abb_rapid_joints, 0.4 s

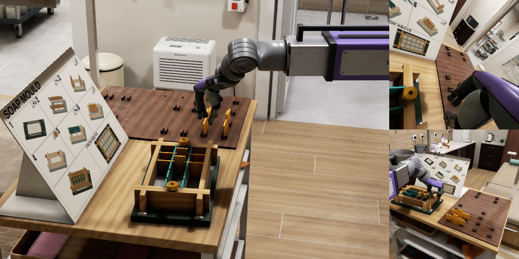R joints 5 90 71 -33 -70 59, 669 -137 122, -1 -3 -100, 52 -85 2, 18, tips 15 31 122, 24 64 123, 6 64 123, -8 31 78, -18 32 70. Torso joints 699. Base. Camera 880 1364 851, -11 -89 -45, -99 11 1
MoveAbsJ [4.7,90.2,71.2,-32.8,-69.7,59.4], vmax, fine, tool0;
g_MoveTo 18.0;
Set_thumb [15.4,30.9,122.2];
Set_index [24.0,64.0,122.8];
Set_middle [6.1,63.8,123.1];
Set_ring [-8.4,31.1,78.4];
Set_little [-18.3,32.1,70.4];
Set_torso [698.7];
Set_base [0.0,0.0,0.0];

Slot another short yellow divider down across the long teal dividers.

MoveAbsJ [23.9,89.4,15.3,-2.6,-52.4,3.9], vmax, fine, tool0;
g_MoveTo 17.8;
Set_thumb [15.6,31.0,122.2];
Set_index [24.1,63.8,122.7];
Set_middle [5.6,64.1,123.1];
Set_ring [-9.3,31.0,78.1];
Set_little [-18.1,32.2,71.0];
